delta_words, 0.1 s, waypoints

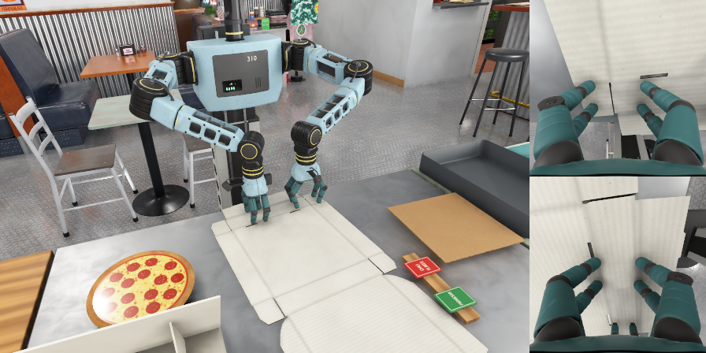R -55 605 839, 0 100 0, -32 0 95, 45, tips 19 -30 131, 19 31 131, -19 32 131, -19 -31 131. L 100 605 904, 0 100 0, -95 0 -32, 58, tips 19 37 131, 19 -37 131, -19 -37 131, -19 37 131. Base. Camera 622, -2 50 87, 100 5 0

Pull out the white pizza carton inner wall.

R up 10 near 10 tipaway 0 open 5t500499500i500505501m500504501r500500500 L up 10 near 10 tipaway 0 close 1t500500500i500500500m500499501r500501500 B500500500
